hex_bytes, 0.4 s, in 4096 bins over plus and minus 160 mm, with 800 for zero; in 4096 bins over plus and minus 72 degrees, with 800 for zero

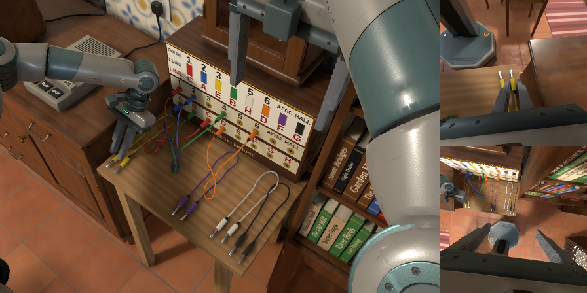R 92 367 374, 0 100 0, 80 0 -60, 128. L -274 889 662, -37 88 -29, -79 -14 60, 20. Base. Camera 917, 2 79 61, 100 -3 0

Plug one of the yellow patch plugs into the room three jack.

8008008008008008000007E97FA833800800800D70800800800
